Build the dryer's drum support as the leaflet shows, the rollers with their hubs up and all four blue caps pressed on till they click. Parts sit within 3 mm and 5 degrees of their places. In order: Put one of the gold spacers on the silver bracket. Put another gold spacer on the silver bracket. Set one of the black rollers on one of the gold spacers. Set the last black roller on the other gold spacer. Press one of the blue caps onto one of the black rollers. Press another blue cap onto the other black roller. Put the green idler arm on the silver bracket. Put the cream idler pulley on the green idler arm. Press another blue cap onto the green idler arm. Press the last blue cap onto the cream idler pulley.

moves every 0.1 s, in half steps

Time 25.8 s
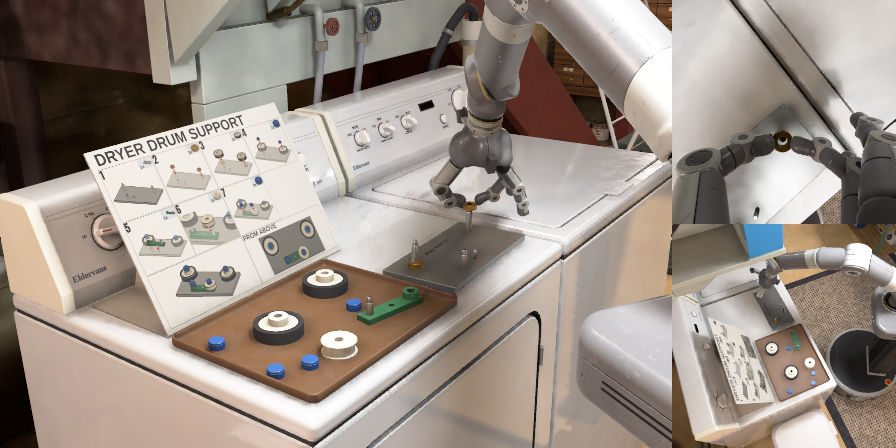C520 R562629617495593537598498519018t500477658i530595676m500518661r470595676e565518505

R500520500
R500514500
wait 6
R503502499
hold
hold
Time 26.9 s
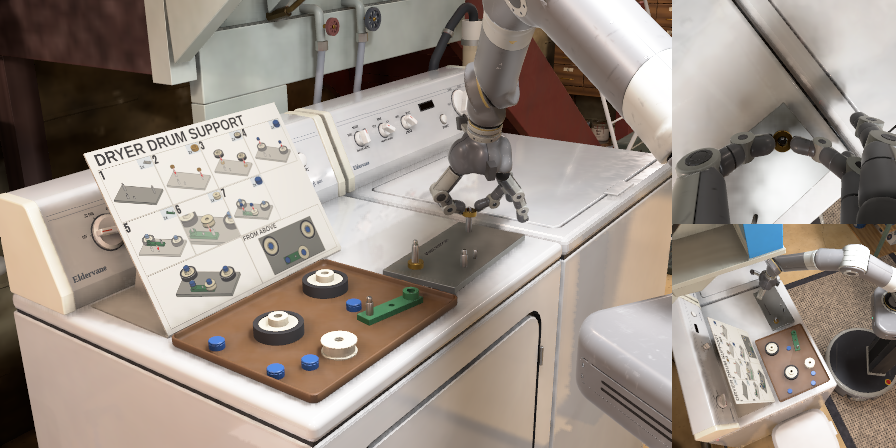C520 R562631617495593537598498519018t500477658i530595676m500518661r470595676e565519506

R501516498
R501530498
R503536499
R503532499
R501524498
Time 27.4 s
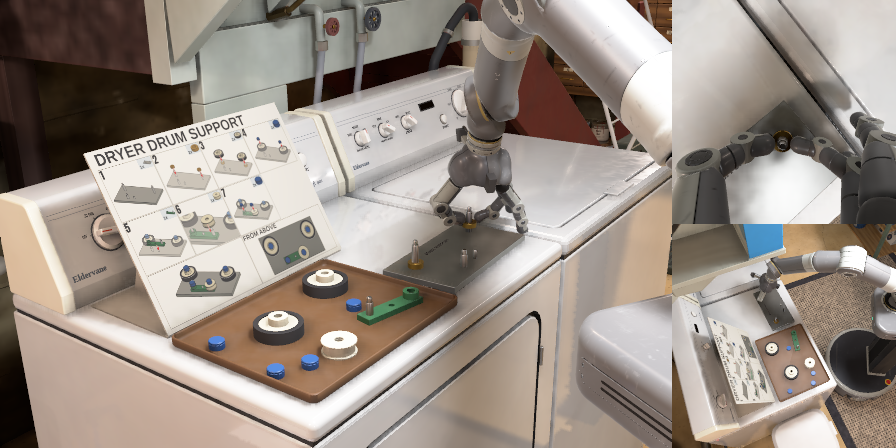C520 R562638617495593537598498519018t500477658i530595676m500518661r470595676e565522508

R503520499
R503512499
R501508498
hold
hold
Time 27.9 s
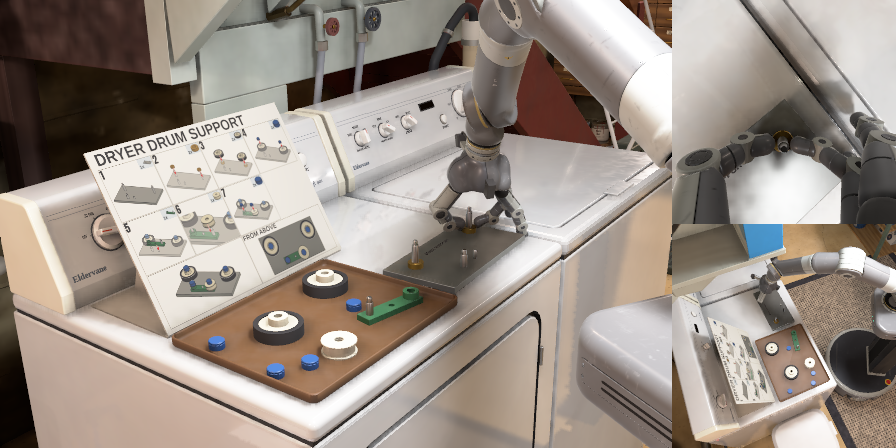C520 R562640617496593537598497519018t500477658i530595676m500518661r470596676e564523508

Rt500504498m500494497
Rt500500501m500499500
Rt500498500m500502500
Rt500497500m500503500
Rt500495500m500505500
R503502499t500495500i500509496m500507500r500506497
